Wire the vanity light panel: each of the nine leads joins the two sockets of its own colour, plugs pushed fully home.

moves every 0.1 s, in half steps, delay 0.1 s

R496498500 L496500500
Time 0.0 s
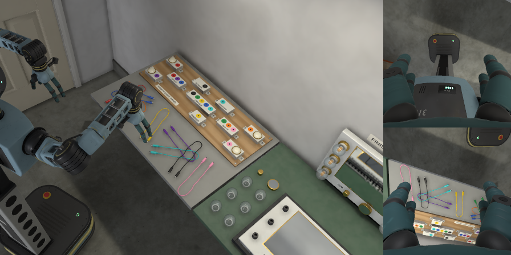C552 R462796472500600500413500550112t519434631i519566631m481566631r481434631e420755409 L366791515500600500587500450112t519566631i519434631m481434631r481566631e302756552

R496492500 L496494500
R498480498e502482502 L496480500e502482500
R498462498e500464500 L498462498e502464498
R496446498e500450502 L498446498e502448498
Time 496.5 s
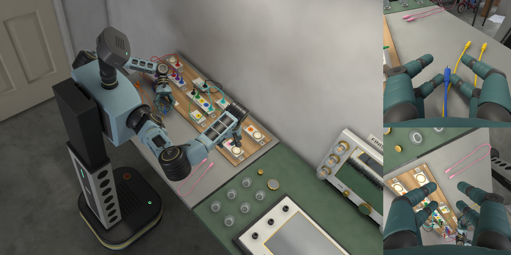C552 R557802467496599513405500469031t519476631i519524631m481524631r481476631e504756408 L490862559511542410401500488043t519530631i519470631m481489629r481511629e409823609

L498458506510510500500
L496474504508506500500
L498486502
hold
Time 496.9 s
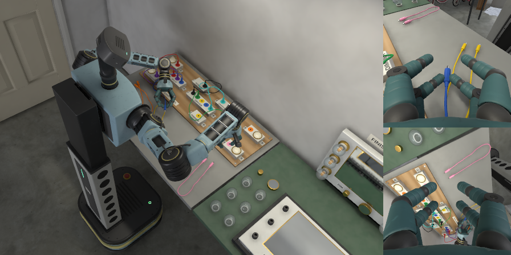C552 R557802467496599513405500469031t519476631i519524631m481524631r481476631e504756408 L490856560506548412400500493043t519530631i519470631m481489629r481511629e411819611

hold
hold
L500496500500504500500
L504492502504506500500
L512486502510512500500
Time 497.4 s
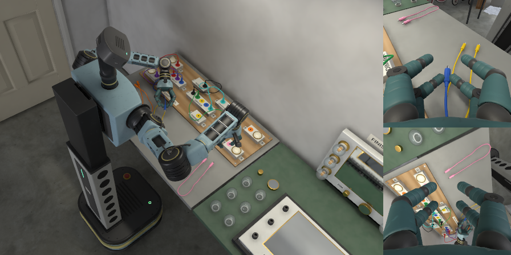C552 R557802467496599513405500469031t519476631i519524631m481524631r481476631e504756408 L490855560505548412400500494043t519530631i519470631m481489629r481511629e411819611

L518478502516518500500
L526470504520524500500
L532464506524528498500
L534462506528532498500
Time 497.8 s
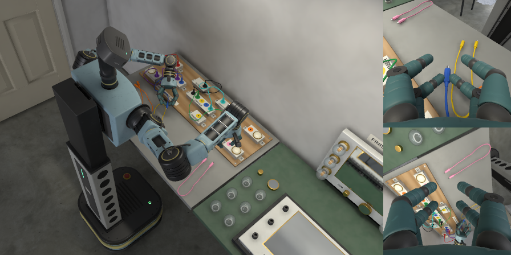C552 R557802467496599513405500469031t519476631i519524631m481524631r481476631e504756408 L494851561494557418400500507043t519530631i519470631m481489629r481511629e421814611

L534462506530534496500
L534462506530534494500
L532462506528532492500
L530464506528532492500
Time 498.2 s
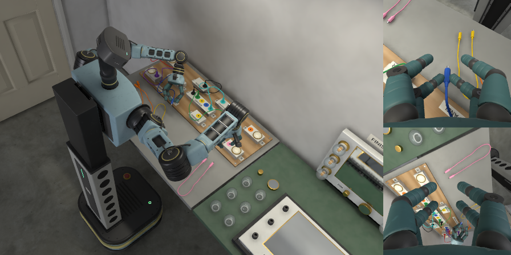C552 R557802467496599513405500469031t519476631i519524631m481524631r481476631e504756408 L500845563481571432404500527043t519530631i519470631m481489629r481511629e435807608

L528466506528532490500e560448475
L528468506528532488500e554446475
L528468506528532486500
L526470506528532484500
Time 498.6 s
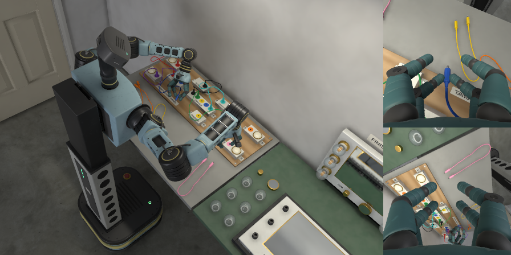C552 R557802467496599513405500469031t519476631i519524631m481524631r481476631e504756408 L505840564475581447410500543043t519530631i519470631m481489629r481511629e442800605

L524470506528532484500
L522472506528532482500
L524474506526532482500
L524476508524530480500
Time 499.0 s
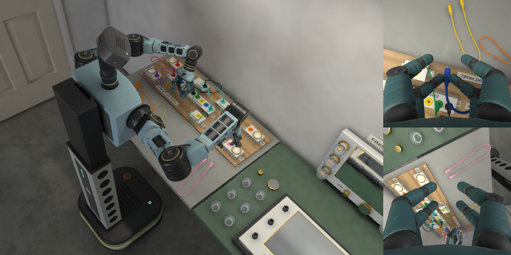C552 R557802467496599513405500469031t519476631i519524631m481524631r481476631e504756408 L510836566475590466420500560043t519530631i519470631m481489629r481511629e448793601

L528476508524530478500
L532478510522532478500
L538480512522532476500
L550486513520532476500
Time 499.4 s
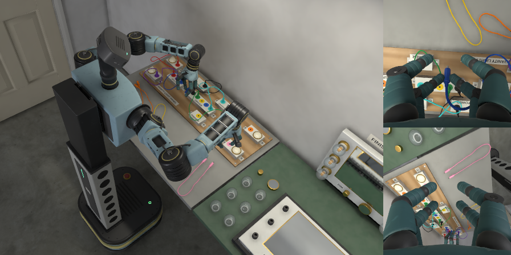C552 R557802467496599513405500469031t519476631i519524631m481524631r481476631e504756408 L516832568481597483432500574043t519530631i519470631m481489629r481511629e452787598

L562490515520532474500
L570494517518532474500
L572496517516532474500
L570496517516530472500
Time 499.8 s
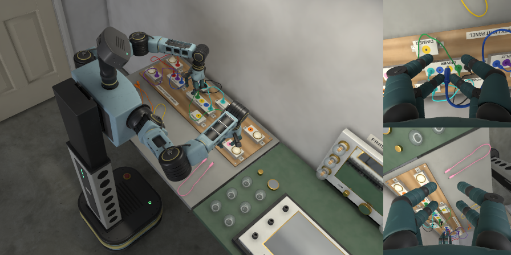C552 R557802467496599513405500469031t519476631i519524631m481524631r481476631e504756408 L529831571495600497450500587043t519530631i519470631m481489629r481511629e457783591

L564502517516530470500
L554522515514528466500
L542546514514528466500e488520518
L526574510510526466500e478532534
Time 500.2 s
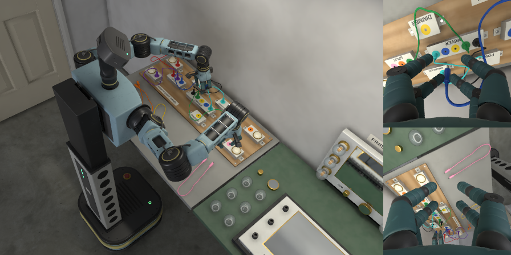C552 R557802467496599513405500469031t519476631i519524631m481524631r481476631e504756408 L539833573511599504464500593043t519530631i519470631m481489629r481511629e458783589

L512592508510524470500
L502592504506520474500
L496580502504516480500
L494558502502510486500
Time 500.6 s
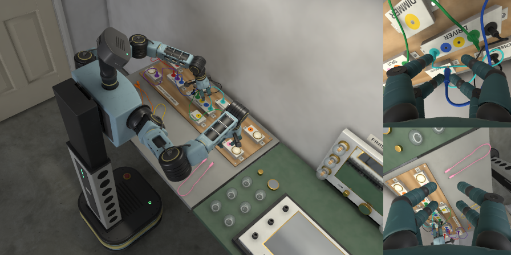C552 R557802467496599513405500469031t519476631i519524631m481524631r481476631e504756408 L542847575528596507477500597043t519530631i519470631m481489629r481511629e454789594

L494538500500506492500
hold
L498508500500502498500
L498500500
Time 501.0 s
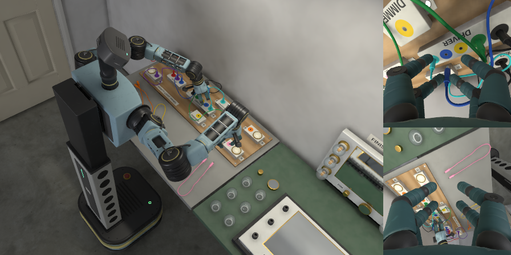C552 R557802467496599513405500469031t519476631i519524631m481524631r481476631e504756408 L542854575533594506481500598043t519530631i519470631m481489629r481511629e452794597

hold
hold
L492508498498500498500
L486518494496500498500
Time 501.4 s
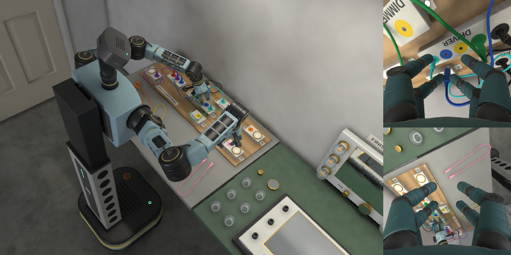C552 R557802467496599513405500469031t519476631i519524631m481524631r481476631e504756408 L542854575533594506481500598043t519530631i519470631m481489629r481511629e451794597

L482526492494500498500
L482528494
L488524494496500500500
L496518498
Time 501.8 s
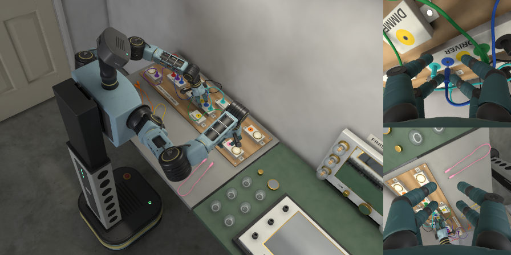C552 R557802467496599513405500469031t519476631i519524631m481524631r481476631e504756408 L539858574534594504481503598043t519530631i519470631m481489629r481511629e450796598

L502512500
L504510502
L504506502
L502506502
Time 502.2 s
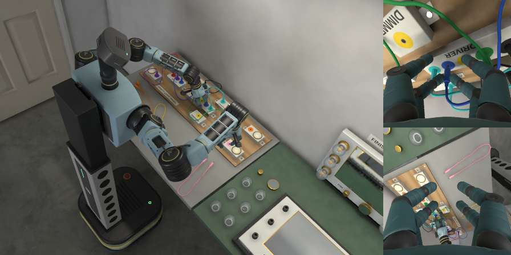C552 R557802467496599513405500469031t519476631i519524631m481524631r481476631e504756408 L540860574534594503481503598043t519530631i519470631m481489629r481511629e450797598

L500504502
L498506502
L498510502
L498514502
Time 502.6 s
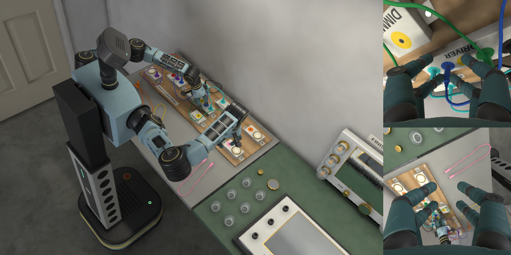C552 R557802467496599513405500469031t519476631i519524631m481524631r481476631e504756408 L540861574534594503481503598043t519530631i519470631m481489629r481511629e450798597

hold
hold
hold
L498502500t500503500i500497500m500475503r500526503
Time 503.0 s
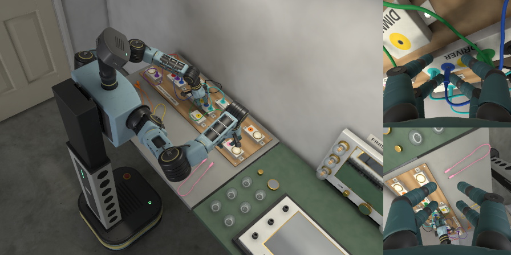C552 R557802467496599513405500469031t519476631i519524631m481524631r481476631e504756408 L540862574534594504481503598043t519530631i519470631m481489629r481511628e450798597

L498498498t500504500m500470502r500530502
L498496498t500504500m500467501r500533501
L498494500t500503500m500488500r500513500
L498488502500500502500m500501500r500500501
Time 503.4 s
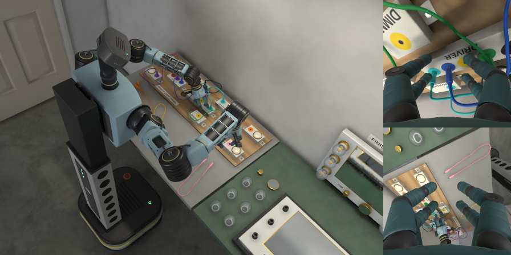C552 R557802467496599513405500469031t519476631i519524631m481524631r481476631e504756408 L541862573534594503481503598049t519533631i519468631m481462631r481538631e450798597

L500484504502500506500m500507501r500494501
L502480504504500508500m500506500r500494501
L502480502504500508500m500503500
L500486500502500506500t500499500r500498500
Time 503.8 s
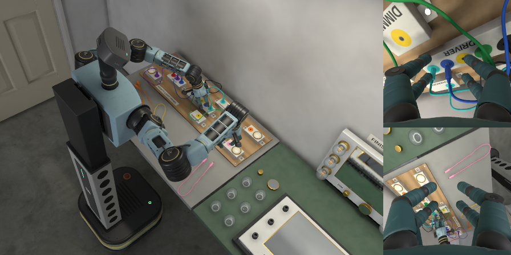C552 R557802467496599513405500469031t519476631i519524631m481524631r481476631e504756408 L541860574531595505481501598050t519534631i519468631m481466631r481533632e452797596

hold
hold
Lt500499500
hold
hold
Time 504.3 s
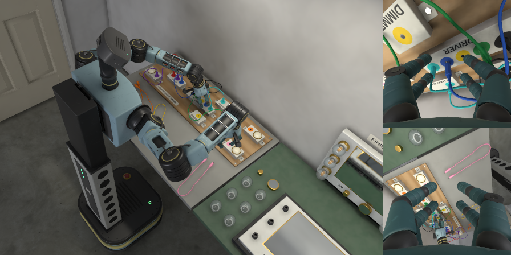C552 R557802467496599513405500469031t519476631i519524631m481524631r481476631e504756408 L541858574529596505481500598049t518533631i519468631m481467631r481532632e453796595

L498498502
L498498506
hold
L498498506
hold
Lr500501499
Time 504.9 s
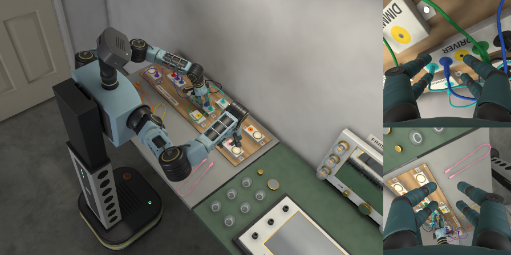C552 R557802467496599513405500469031t519476631i519524631m481524631r481476631e504756408 L541858575529596505481500598049t518533631i519468631m481467631r481532631e453796595

hold
hold
Lm500512500r500489501
Lm500517498r500483497
Lm500518496r500483497
